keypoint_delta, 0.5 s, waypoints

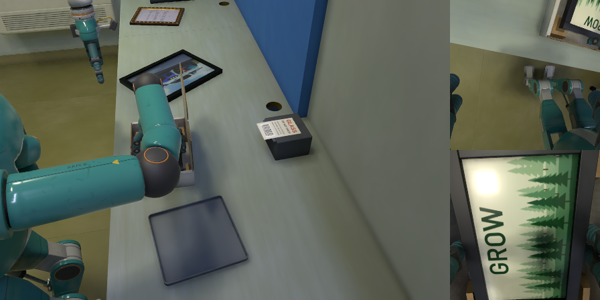R -195 740 794, -1 99 13, 99 -1 17, 115, tips 0 -67 146, 12 65 147, -12 65 147. L -375 568 952, 6 98 -16, 35 -17 -92, 126, tips 0 75 145, 12 -74 147, -12 -74 147. Base. Camera 787, -1 69 73, 100 1 0

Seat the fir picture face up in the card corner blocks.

R500511513517502475488503471t500518503i500486502m500486502 L500500500 B500500500
